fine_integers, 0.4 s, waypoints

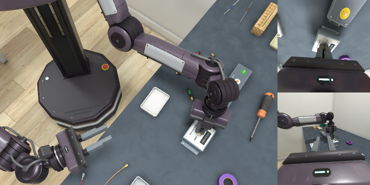R 555 170 195, -25 97 0, 96 25 12, 24. L 573 474 52, 23 -15 -96, 55 83 0, 7. Camera 736 222 869, -38 9 -92, 22 98 0
55466,16984,19468,-9498,-13971,-11099,2407,57278,47358,5193,8257,27460,-1150,741

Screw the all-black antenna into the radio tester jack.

55373,16917,19536,-9490,-13974,-11109,2407,57732,47607,5296,19391,21824,-2765,19
